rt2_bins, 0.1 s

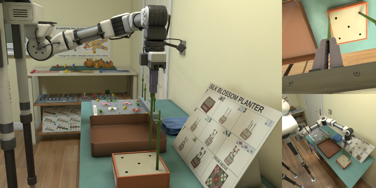R 636 -417 280, 0 1 -100, 1 -100 -1, 5. Base. Camera 434 -1248 466, 19 95 -23, 98 -19 2

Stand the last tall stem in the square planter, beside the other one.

0 128 126 128 128 127 128 255 128 128 128
